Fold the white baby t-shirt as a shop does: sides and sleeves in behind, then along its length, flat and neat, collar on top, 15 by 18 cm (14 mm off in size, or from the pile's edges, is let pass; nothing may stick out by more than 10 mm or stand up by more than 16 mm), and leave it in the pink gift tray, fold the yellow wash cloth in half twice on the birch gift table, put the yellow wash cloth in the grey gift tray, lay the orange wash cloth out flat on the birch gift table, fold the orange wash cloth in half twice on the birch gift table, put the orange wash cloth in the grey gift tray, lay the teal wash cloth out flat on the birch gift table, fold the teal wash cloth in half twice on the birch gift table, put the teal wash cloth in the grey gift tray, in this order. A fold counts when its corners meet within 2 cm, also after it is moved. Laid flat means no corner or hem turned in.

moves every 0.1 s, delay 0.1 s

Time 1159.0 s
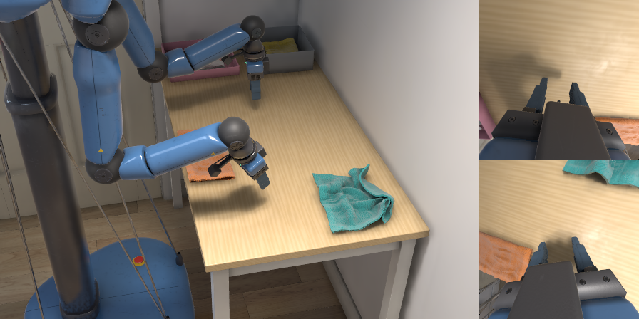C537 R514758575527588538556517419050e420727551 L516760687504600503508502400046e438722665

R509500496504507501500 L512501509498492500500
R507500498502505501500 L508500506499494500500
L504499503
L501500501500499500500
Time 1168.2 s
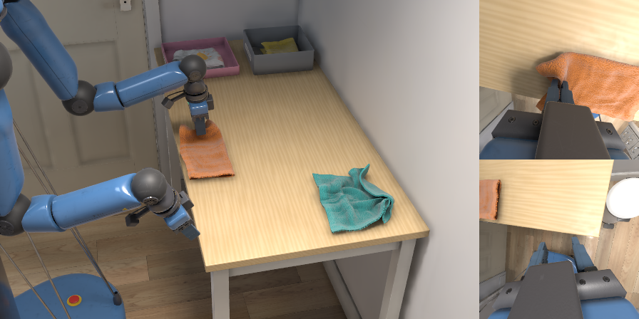C537 R469758529529587540548523415050e375727507 L472764640505599514520513403008e392721619

L502486488507500499500
L503487487507500499500
L503487486507499500500
L503488485507499500500
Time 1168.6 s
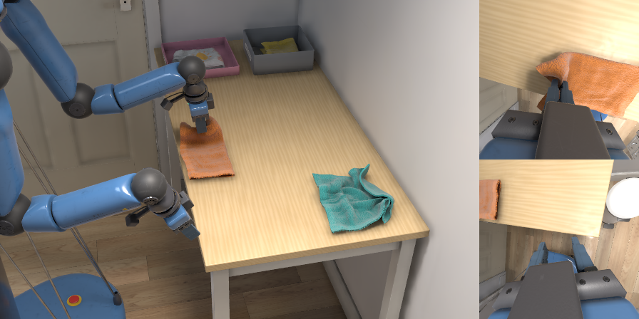C537 R469759529529587540548523415050e375727507 L473758634506597524520522405008e392721615

L503489484507500500500
L503491484507500501500
L503494484507500501500
L503498484507500502500
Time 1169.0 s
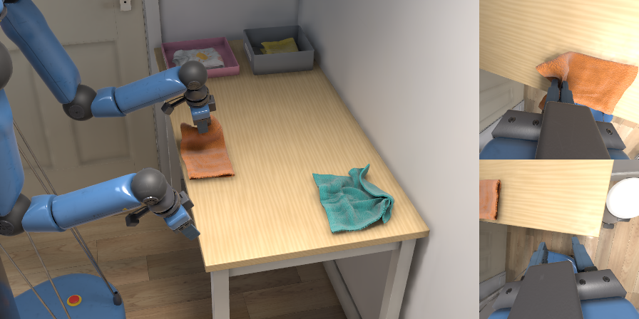C537 R469759529529587540548523415050e375727507 L475754626506593535520533408007e395720610

L503501484507499502500
L503504484506499502500
L502506485506500502500
L502508485506500503500
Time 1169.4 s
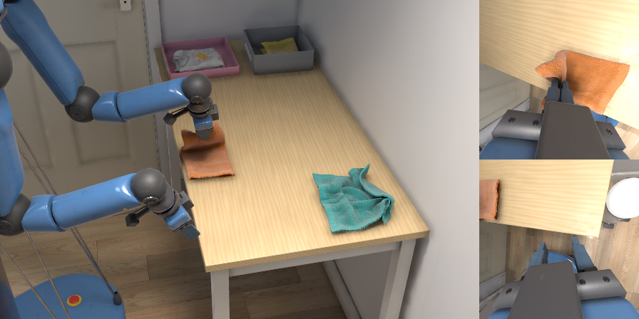C537 R470759529529587540548523415050e375727507 L476755620503590543520542411007e397719607

L503509486506499503500
L503509486506499503500
L502510487506499503500
L502511488506499503500
